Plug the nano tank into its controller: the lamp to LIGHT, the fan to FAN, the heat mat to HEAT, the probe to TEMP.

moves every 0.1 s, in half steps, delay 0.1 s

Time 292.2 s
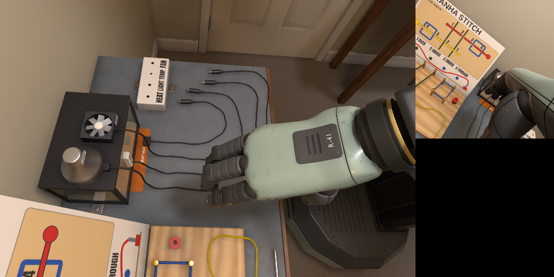C564 R525588274500600500400500500115t519487648i527625649m505626650r484626645e610594297

hold
Rm500498500
Ri497500500m500477498r500488501
Ri495500500m501448482r500451492
Ri493500499m502435455r502430465
Rm502452449r503439437
Rm502479463r504471444
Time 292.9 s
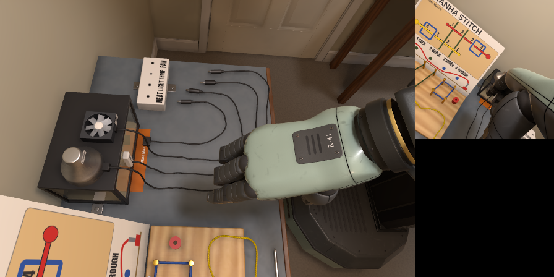C564 R525588274500600500400500500087t519487648i521622649m506563620r483564625e610594297

Rm501495485
Rm501498492r500500491
Rm500500494
R500506500m500500496
R500520500e500518500
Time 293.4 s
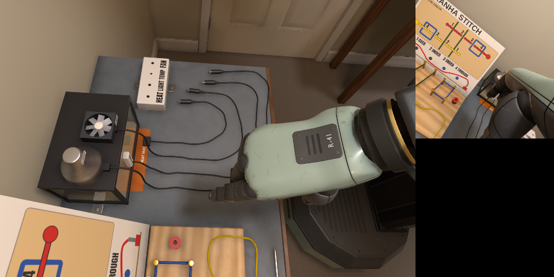C564 R524588274500600500400500500080t520487647i520621650m508552590r487548580e610594297

R500536500e500536500
R500546500e502546500
R500548500e504546501
R500544500e502542502
R500536500e498538500
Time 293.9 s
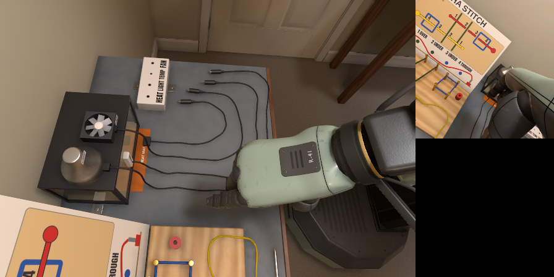C564 R524600274500600500400500500081t520487647i520621650m508553590r487548580e611605298

R500522500e493528497
hold
hold
hold
hold
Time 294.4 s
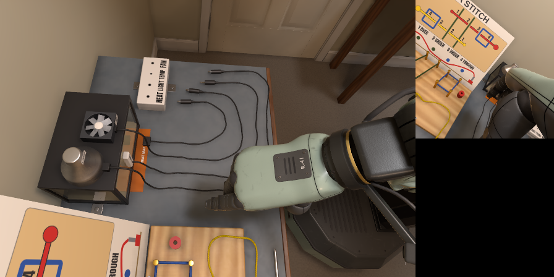C564 R524603274500600500400500500081t520487647i520621650m508553590r487548580e610608297

hold
R490506526496512501500t500503501i500497500
R479514556492526503500t500507501i500494500
R469522584486538504500t500510501i500492500
R462528601485548506500t500511500i500494499
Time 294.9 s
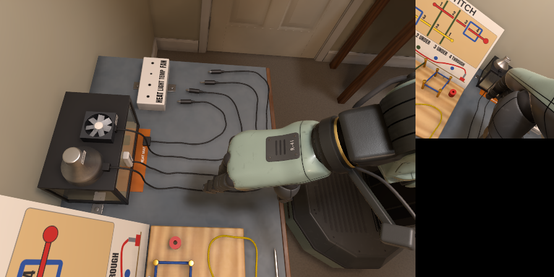C564 R521605282498600496401499513073t520492649i520615651m508553590r487548580e610609300

R459530608483554507500t500510500i500493499
R458532606483556507500t500510500i500492500
R458534606483560507500t500506500i500496500
R462534603481562509500t500505500i500496500
R463534599481564509500t499500500i499500500
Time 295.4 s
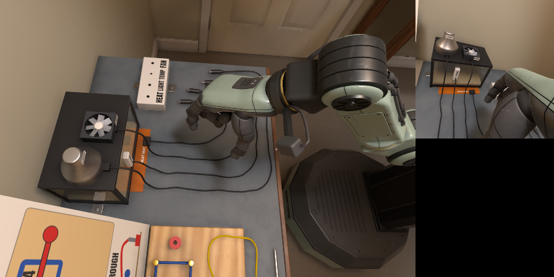C564 R508614313485597481425501566053t520506649i520604650m508553590r487548580e610612314

R465536595481564509500t500504500i500495500m500500499r500500499
R467536586483562509500t500501500i500499500
R472534577483562509500t500503500i500498500
R474530567483558507500t500501500i500501500
R479528556485552506500m500500501
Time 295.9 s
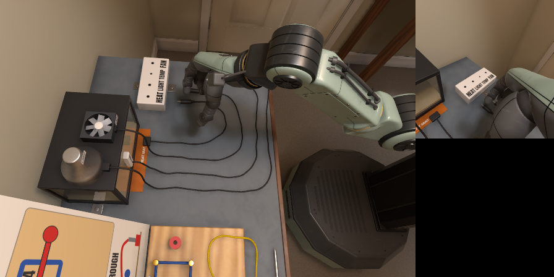C564 R499624336466591478473513595049t519509649i520602650m508553589r487548579e607609320

R486522539489540506500
R490514526492528503500
R496506513496516503500
R499502504
R500500498502500500500
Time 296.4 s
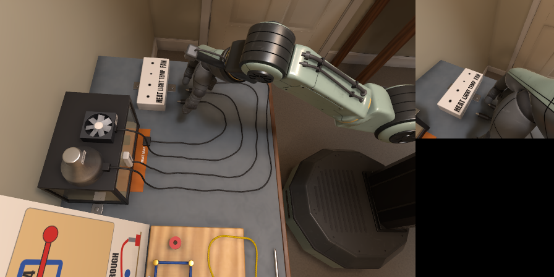C564 R496627343458589480495520598049t520509649i520602650m508553590r487548579e604606322

hold
hold
R502516500
R502532502
R502544502
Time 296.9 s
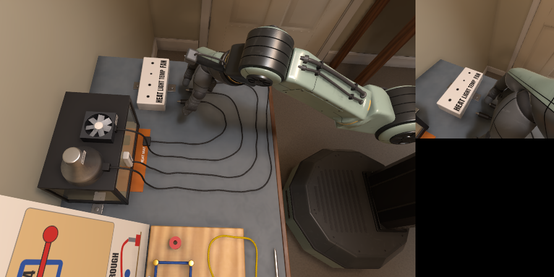C564 R496631343459589481495519598049t520509649i520602650m508553590r487548579e605607321

R502546500
R504540499
R502528500
R500526500
R500524500
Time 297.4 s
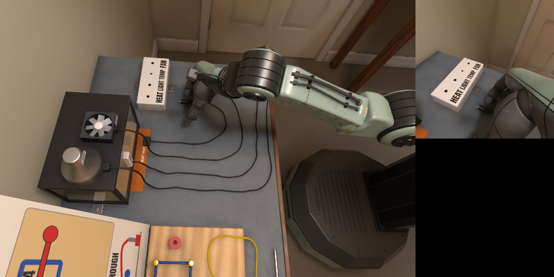C564 R497641343459589481495519598049t520509649i520602650m508553590r487548579e608610321

R500514498
R499504492
R501500484
R502500475
R503500467
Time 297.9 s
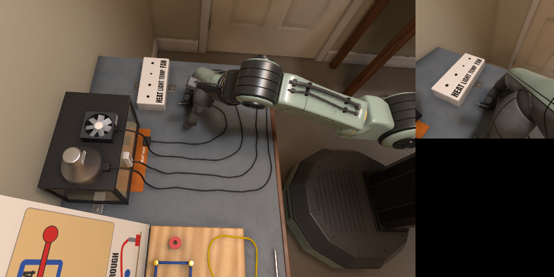C564 R497643340459589481495519598049t520509649i520602650m508553590r487548579e609611321

R504500463
R506500465
R509500466
R509500466
R511502468
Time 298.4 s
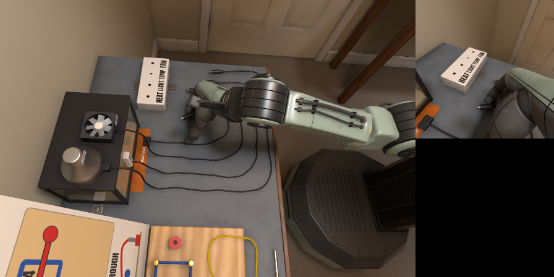C564 R499643330459589481495519598049t520509649i520602650m508553590r487548579e610612316

R511500470
R512500474
R511500478
R509498482
R505484491
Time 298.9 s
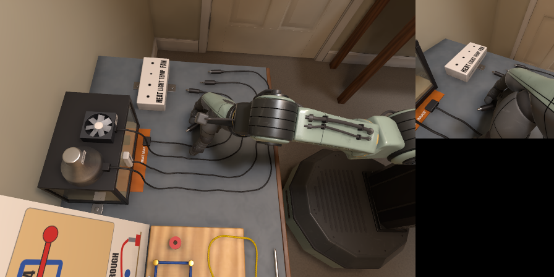C564 R501643323459589481495519598049t520509649i520602650m508553590r487548579e612613313

R500472502
R499466516
R498464529500504500500
R499466545500508500500
R499470557500508500500
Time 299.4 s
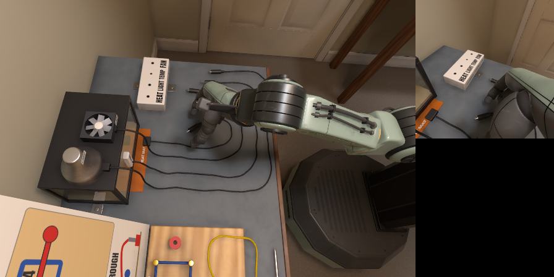C564 R502634327458589482497519598049t520509649i520602650m508553590r487548579e611612314

R500478565500506498500
R499486567500506500500
R499494569500508500500
R498500565500508500500
R498508549500506500500
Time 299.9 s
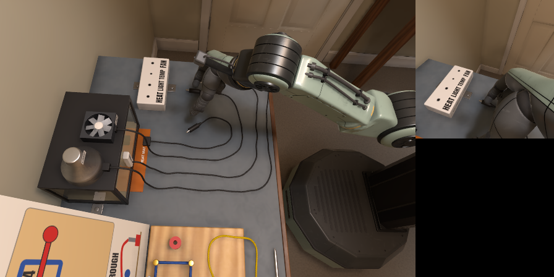C564 R501630347457589484504519598049t520509649i520602650m508553590r487548579e607609322

R499516533500506500500
R501512516
hold
hold
hold
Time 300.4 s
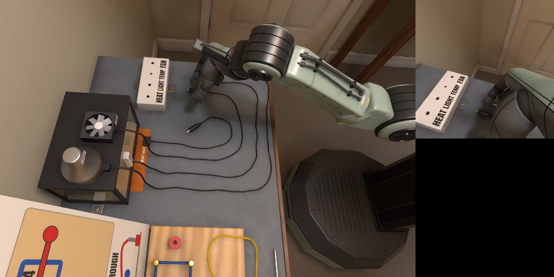C564 R501633352457589485507519598049t520509649i520602650m508553590r487548579e607609324

R500516500
R500530500
R502532500
R500526498
R500526498
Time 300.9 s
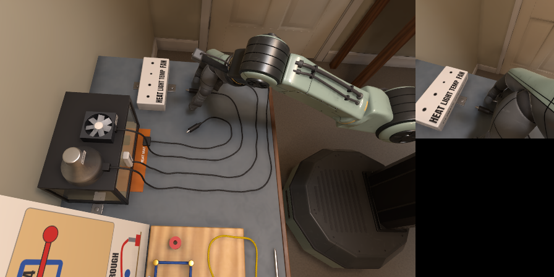C564 R501638352457589486507519598049t520509649i520602650m508553590r487548579e609611324

R500524500
R500514498
R501506494
R501502482
R500500472
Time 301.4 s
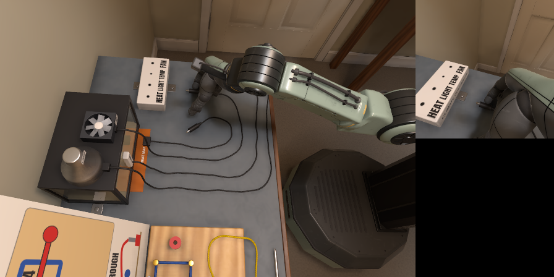C564 R501643350457589486507519598049t520509649i520602650m508553590r487548579e610612324

R497500468
R497500468
R497500468
R497498470
R499486482
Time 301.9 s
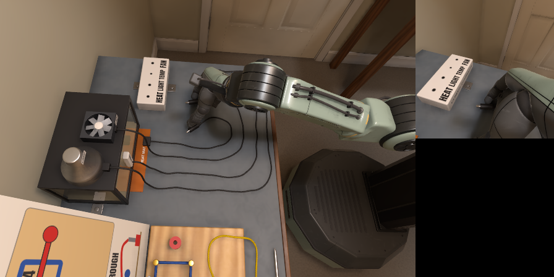C564 R500642341457589486507519598049t520509649i520602650m508553590r487548579e610611319

R499472496t500501499i500499499
R501460504t500505494i500495494
R501458504500498500500t501509486i500492488
R503476504504490501500t502511482i501491484
R505496503510484500500t502509486i502491486
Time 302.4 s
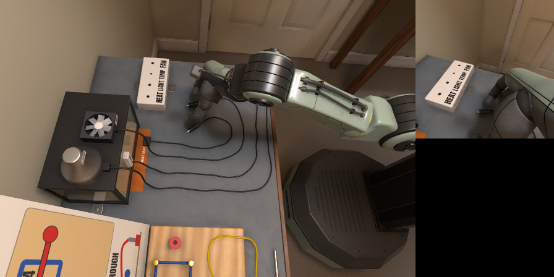C564 R501634341457589486504518598034t521519636i520593638m508553590r487548579e608610319

R509506509512480500500t501508492i502491492
R514506514511478502500t501509497i502491497
R522508521511478502500t500509499i501490499
R526506524511480502500i501495500
R531506529511480502500t500505500i500495500
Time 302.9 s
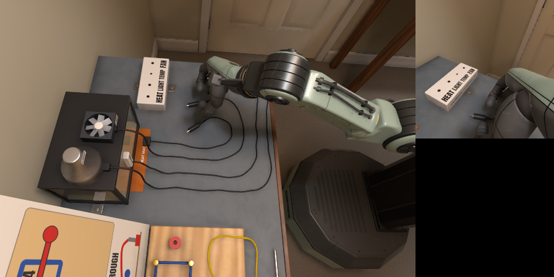C564 R505636345459590487484507598015t522532629i523579630m508553590r487548579e617617321

R532504533510480500500t500499500
R529504530508484501500t500499500i500498500
R524504523506490501500t500501500
R512502512t500503500
R503500504502498500500t500501499i500497499m500500499
